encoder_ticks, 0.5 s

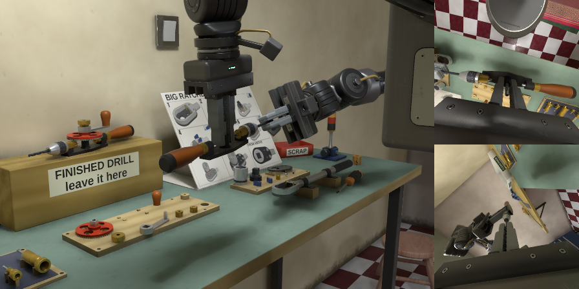R joints 58 49 -82 118 -12 22 -7, 431 -42 907, -7 99 -8, -39 -11 -91, 3. L joints 120 15 -115 126 -55 11 -159, 425 91 901, 0 -9 -100, -3 100 -9, 13. Torso joints 633. Camera -28 627 1033, 64 -74 -20, -76 -65 0
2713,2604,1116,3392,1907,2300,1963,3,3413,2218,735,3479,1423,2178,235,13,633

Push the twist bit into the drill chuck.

2714,2584,1116,3389,1904,2283,1963,0,3414,2219,735,3480,1423,2179,236,6,633
